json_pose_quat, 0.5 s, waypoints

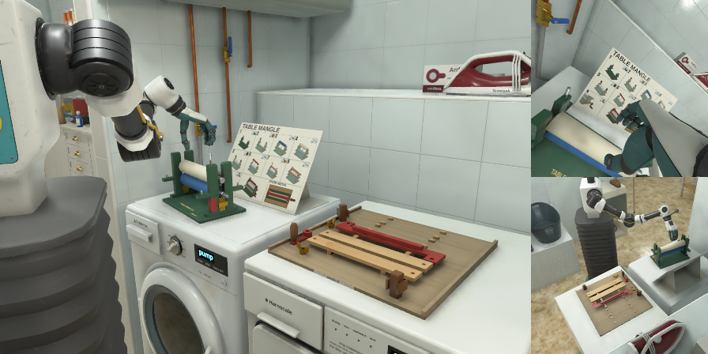R 624 -403 1080, 3 -8 -100, 36 -93 9, 61, tips 15 9 124, 21 84 126, 4 85 126, -13 85 122, -28 87 110. Base. Camera -706 -252 1306, 93 -27 -26, -29 -96 -2
{"arm": {"position": [0.624, -0.403, 1.080], "rotation": [0.044, 0.982, 0.181, 0.009], "gripper": 0.061, "thumb": [0.015, 0.009, 0.124], "index": [0.021, 0.084, 0.126], "middle": [0.004, 0.085, 0.126], "ring": [-0.013, 0.085, 0.122], "little": [-0.028, 0.087, 0.110]}, "base": [0.000, 0.000, 0.000]}

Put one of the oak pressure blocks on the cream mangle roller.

{"arm": {"position": [0.576, -0.462, 1.132], "rotation": [0.035, 0.990, 0.139, 0.014], "thumb": [0.015, 0.008, 0.124], "middle": [0.004, 0.085, 0.125], "ring": [-0.013, 0.086, 0.122]}}
